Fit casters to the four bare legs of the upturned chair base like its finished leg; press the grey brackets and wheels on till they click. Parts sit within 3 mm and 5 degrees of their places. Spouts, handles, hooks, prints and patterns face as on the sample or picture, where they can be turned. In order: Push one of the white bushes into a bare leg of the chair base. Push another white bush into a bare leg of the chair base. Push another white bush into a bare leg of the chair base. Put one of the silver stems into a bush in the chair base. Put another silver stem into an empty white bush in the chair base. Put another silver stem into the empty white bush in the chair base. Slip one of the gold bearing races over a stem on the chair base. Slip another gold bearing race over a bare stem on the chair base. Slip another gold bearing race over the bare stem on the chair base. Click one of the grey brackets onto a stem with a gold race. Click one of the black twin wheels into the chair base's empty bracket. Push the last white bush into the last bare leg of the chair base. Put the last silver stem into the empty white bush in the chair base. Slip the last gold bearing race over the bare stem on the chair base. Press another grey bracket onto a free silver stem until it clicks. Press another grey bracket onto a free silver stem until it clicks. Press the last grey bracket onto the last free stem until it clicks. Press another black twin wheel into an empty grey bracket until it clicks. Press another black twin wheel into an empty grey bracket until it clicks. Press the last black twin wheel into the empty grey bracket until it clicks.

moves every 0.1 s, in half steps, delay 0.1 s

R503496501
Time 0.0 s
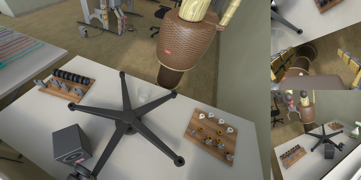C551 R472584428500600500428500570132e542440451

B503499500
B510497500
R502498499 B519495500
B527493500
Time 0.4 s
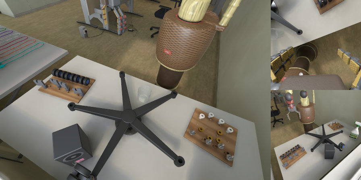C551 R468584425500600500428500570132e538440448

B531491500
B530491501
B525493501
B516496500
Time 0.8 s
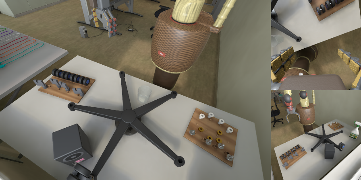C551 R457585419500600500428500570132e528440443

hold
hold
hold
hold
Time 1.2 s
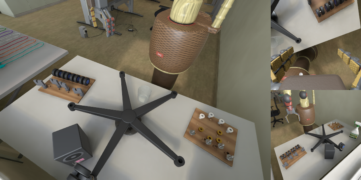C551 R458584419500600500428500570132e527439442

hold
hold
hold
hold
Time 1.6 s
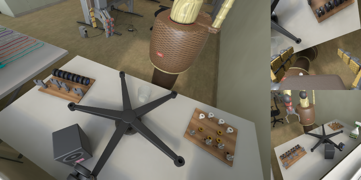C551 R457585419500600500428500570132e526440442

hold
R504500501
R502510499e492516494
R502520499e494528496
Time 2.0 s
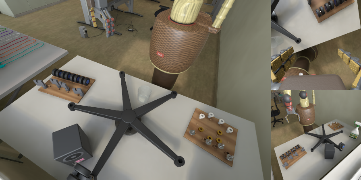C551 R457585419500600500428500570132e526440442

R502530499e497538497
R503536501e495544497
R504546501e490550495
R504548501e490550495
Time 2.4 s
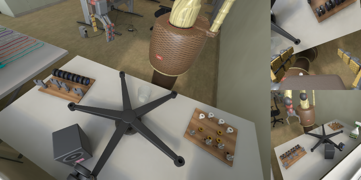C551 R457594419500600500428500570132e526448442

R502548499e490550495
R502542499e492548496
R503538501e495546497
R503538501e497544497
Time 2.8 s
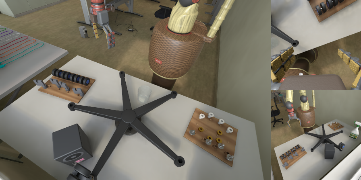C551 R457603419500600500428500570132e525458441

R503538501e495546497
R504536501e497546497
R502538499e497546497
R502538499e495546497
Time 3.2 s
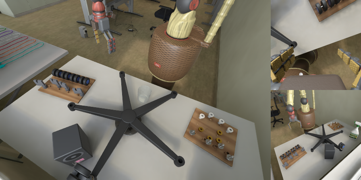C551 R457612419500600500428500570132e525466441

R503538501e494546496
R503538501e494544496
R504536501e495544497
R504538499e494544496
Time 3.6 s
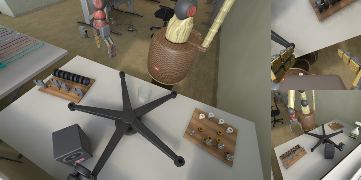C551 R457620419500600500428500570132e525475441

R502536499e495544497
R503538501e494544496
R503534501e497542497
R503534501e495542497
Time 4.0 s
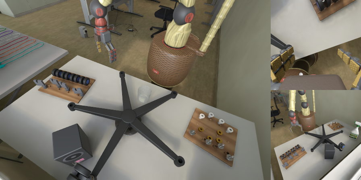C551 R457628419500600500428500570132e525483441

R502534499e495542497
R502536499e495542497
R502534499e497542497
R503536501e495542497
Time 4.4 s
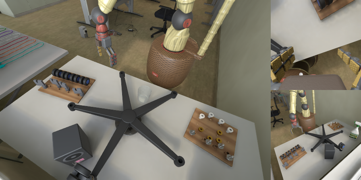C551 R457636419500600500428500570132e525491441

R503534501e495542497
R503528501e499538498
R502516499e504532499
R502506499
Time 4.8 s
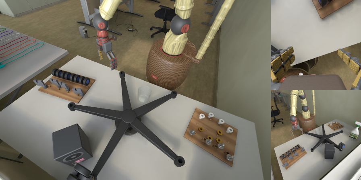C551 R457643419500600500428500570132e526498442

hold
hold
hold
R503498501
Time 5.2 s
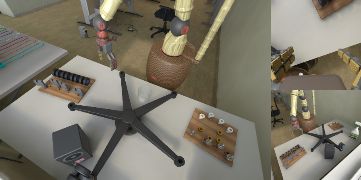C551 R457643419500600500428500570132e526498442

hold
R506494498
R513490494
R528484484
R549480469
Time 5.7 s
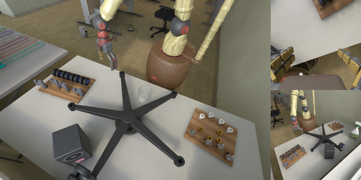C551 R458642418500600500428500570132e528497441

R571476453
R590474440
R602474432
R607474430
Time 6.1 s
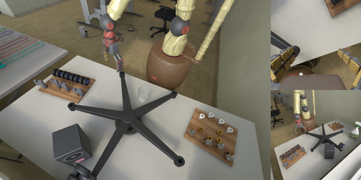C551 R473638408499600500429499570132e541492439

R607474428
R607476428
R607478428
R609478428
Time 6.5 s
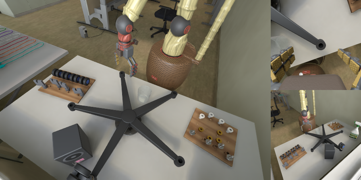C551 R495633393499600501429499570132e554488437

R609478428
R609480428
R607482428
R607484428
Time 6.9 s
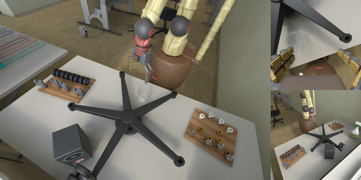C551 R517629378498600501429498570132e563486436

R607484428
R609484428
R609486428
R607486428
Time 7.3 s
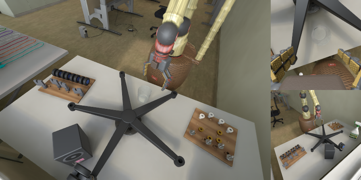C551 R538627363498600501429498570132e569486433

R607484428
R609484428
R609484428
R608486426
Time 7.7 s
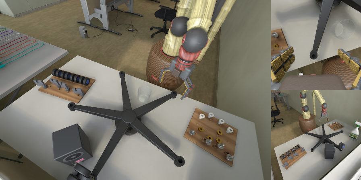C551 R560624348499600500429499570132e574487425

R608486426
R609488428
R608486426
R607488428499500498500
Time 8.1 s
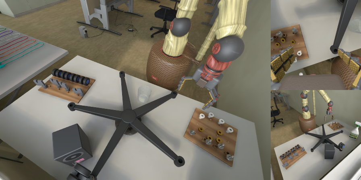C551 R582622333499600500429499570132e581490415

R608488426
R608490426
R605490429
R600496433
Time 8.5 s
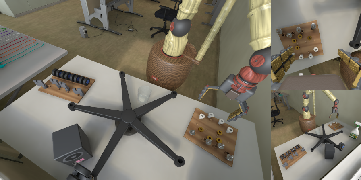C551 R604620318499600501429498570132e590496404

R588500441
R567508454
R543510471
R521512487
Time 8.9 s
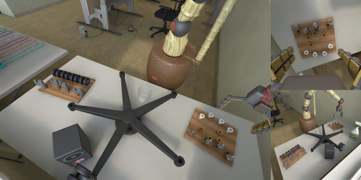C551 R620621307499600501429499570132e596502395

R507508496
hold
R501498502
hold
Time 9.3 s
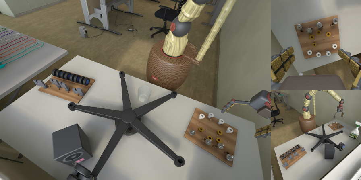C551 R622623305500600500429500570132e597503394

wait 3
R499496504
R500494506
hold
R499494504
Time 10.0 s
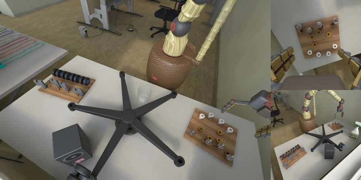C551 R622623306500600500429500570132e597502394

hold
hold
R501500508500502500460
R500506519500506500460
R501520535500514500460
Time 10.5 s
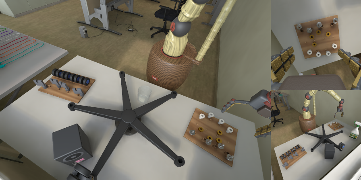C551 R622623306500600500429500571132e597502395

R503534552498520501500
R505554570500528500500
R505568583500534500460
R506578587500536500460
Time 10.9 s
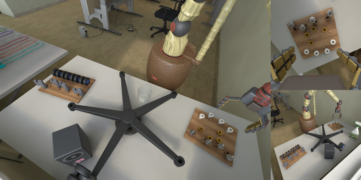C551 R623632317500600500442500581120e598501399

R505578583500534500460
R504568568499526498460
R502554550500520500460
R501536529500512500460
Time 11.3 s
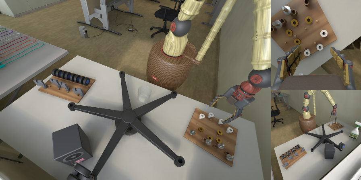C551 R624648332500600500461500592085e600503400

R501520515500506500460
R501508508500502500466
hold
hold
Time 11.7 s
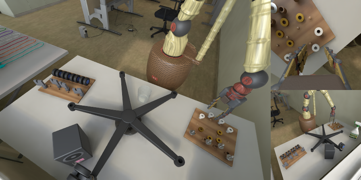C551 R624653335500600500465500594049e600504400

hold
hold
R499502503
R498508501
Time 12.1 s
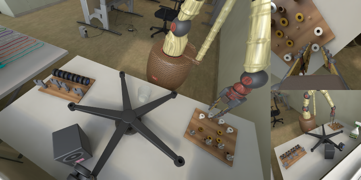C551 R624652335500600500465500594037e600504399

R500518500
R500522500499500498500
R501520504
R499512503
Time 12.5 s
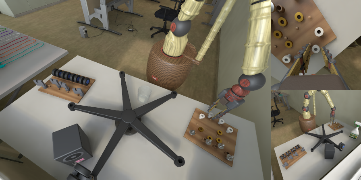C551 R624657334500600500465500594037e601507397

hold
R499500503
hold
R501498504500500500463
R501496502
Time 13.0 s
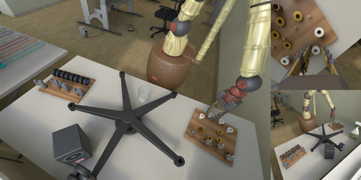C551 R624658334501600500465500594037e601507396

hold
hold
hold
hold
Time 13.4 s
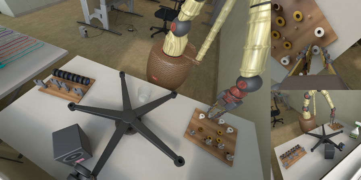C551 R624658334501600500465500594026e601507396

hold
hold
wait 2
R499474504
R499452504
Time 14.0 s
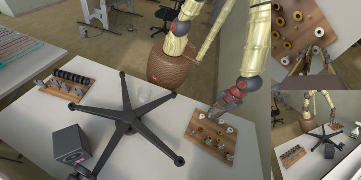C551 R624658334501600500465500594026e601506397

R493450504500502500500
R482466510503504501500
R459468516504510501500
R438458523508516499500
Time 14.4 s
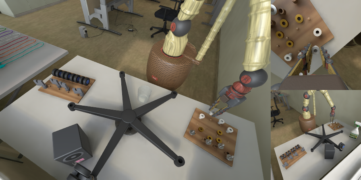C551 R622650336500600501467500594026e597502402

R413448536510522499500
R398444543513526500500
R389444546513528502500
R386446545516528503500
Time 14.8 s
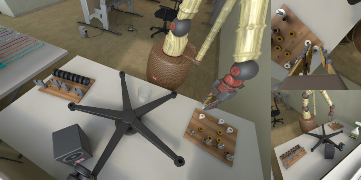C551 R604640342503600507482493598026e587495410

R384450545516528503500
R384454545516528503500
R389466546515528506500
R396476543515526506500
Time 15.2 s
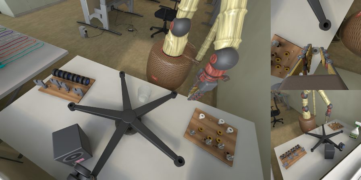C551 R580631351505599517502483599026e577491417

R417490536513520506500
R439502527510514505500
R467510515506508504500
R485512507
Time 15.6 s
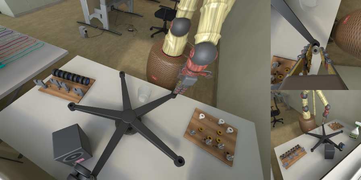C551 R565630357505597523515476596026e572491416

R497506503
hold
hold
R506500504
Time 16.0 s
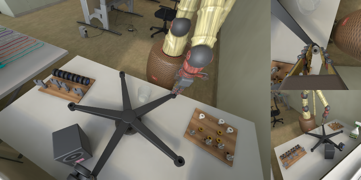C551 R564632357504597524516476596026e572491415

R512502504
R513504506
R510504505
R503504503
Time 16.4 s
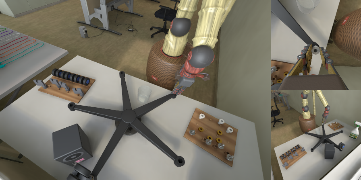C551 R566633358504597524516476596026e573492415

R501504502
R498502501
R499500498
hold
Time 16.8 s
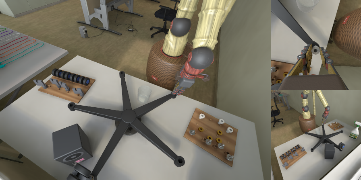C551 R566634358504597524516476596026e573492414

R499498496498502501500
R499500496
R499502498494500500500
R501502504486500503500
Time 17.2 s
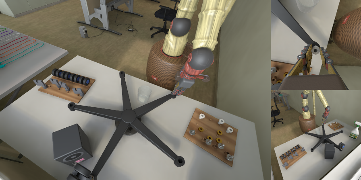C551 R566634357504597524517475595026e573492414

R501502508478500503500
R502504512474500505500
R500504513474500505500
R502504512480500503500
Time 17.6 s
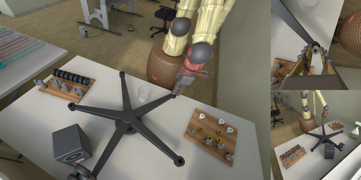C551 R566634359502600509517491598026e574489424

R502504512484500503500
R501504510
R501504508498500501500
hold
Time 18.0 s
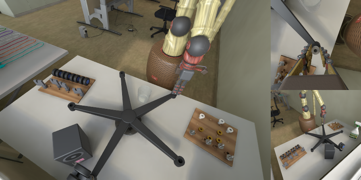C551 R566635360500600499517501599026e575488429

hold
R501500504500500500510
R501498502500500500507
hold
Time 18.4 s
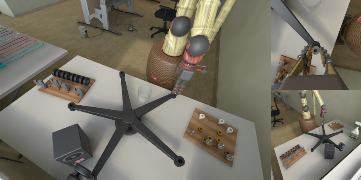C551 R566635360500600499517501598026e575488430

R501496502
R501486502
R499478503502500499490
R499480504502500499467
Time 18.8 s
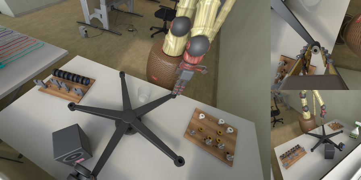C551 R566634359500600499517501599032e575487431

hold
hold
hold
hold
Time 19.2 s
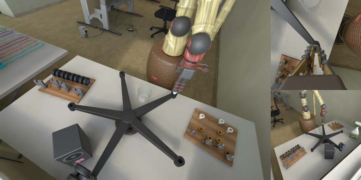C551 R566632360500600500517500599001e575487431

R501498502
R499510504
R499520504
R500524506
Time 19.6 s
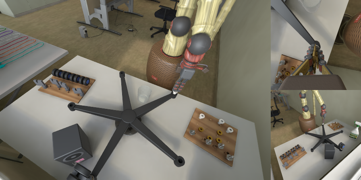C551 R566634360500600500517500599000e575487429

R502520506
R500524506
R500528506
R500528506
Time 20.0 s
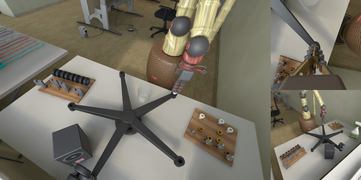C551 R566636360500600500517500599000e575488427

R500526506
R501526508
R501532510
R501538510
